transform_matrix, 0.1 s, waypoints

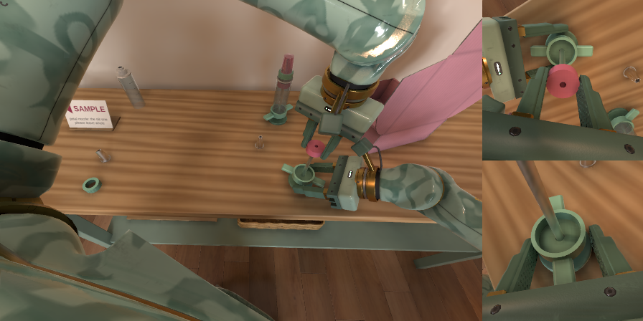R 467 22 16, 0 85 -53, 100 0 0, 58. L 467 26 133, 1 1 -100, 23 97 1, 33. Base. Head 29 54. Camera 177 35 436, 51 28 -81, 48 -88 0
right matrix: -0.001 1.000 -0.001 0.467 0.533 0.002 0.846 0.022 0.846 0.000 -0.533 0.016; gripper: 0.058
left matrix: -0.972 0.234 0.010 0.467 0.234 0.972 0.011 0.026 -0.007 0.013 -1.000 0.133; gripper: 0.033
base: 0.000 0.000 0.000
head: 0.499 0.948

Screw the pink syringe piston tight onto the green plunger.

right matrix: 0.002 1.000 -0.003 0.467 0.540 0.002 0.841 0.022 0.841 -0.003 -0.540 0.016; gripper: 0.048
left matrix: -0.737 0.676 0.003 0.467 0.676 0.737 0.011 0.027 0.005 0.010 -1.000 0.133; gripper: 0.000
base: 0.000 0.001 -0.001
head: 0.497 0.947
